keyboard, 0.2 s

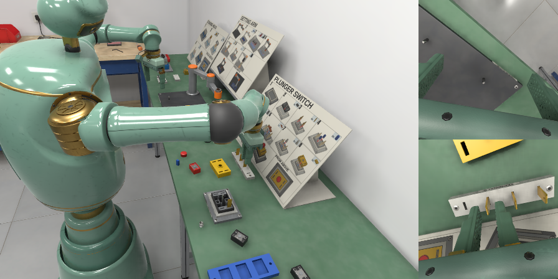R 154 587 765, 0 100 0, -28 0 96, 19. L -233 510 1227, 1 100 0, -69 0 73, 110. Base. Camera 1537, 2 56 83, 100 -4 0

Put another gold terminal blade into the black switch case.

R> f10
